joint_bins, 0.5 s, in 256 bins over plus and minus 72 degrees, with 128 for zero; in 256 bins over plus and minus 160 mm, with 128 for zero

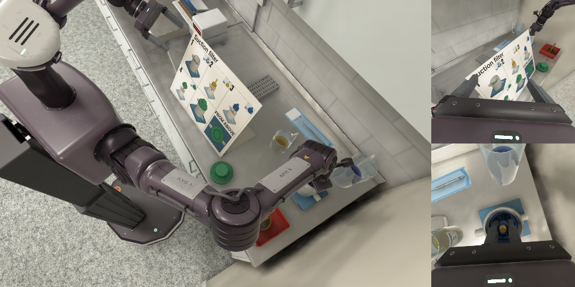R joints -12 114 -8 85 -52 13 -53, 474 -631 106, 31 -19 -93, -52 -85 0, 20. L joints 74 58 -42 121 -65 14 -90, 473 56 312, 32 -78 -54, -93 -35 -5, 110. Torso joints 733. Base. Camera 39 -499 900, 34 25 -91, 66 -75 4

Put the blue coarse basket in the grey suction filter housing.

128 128 128 128 128 128 128 85 128 128 128 128 128 128 128 255 128 128 128 128
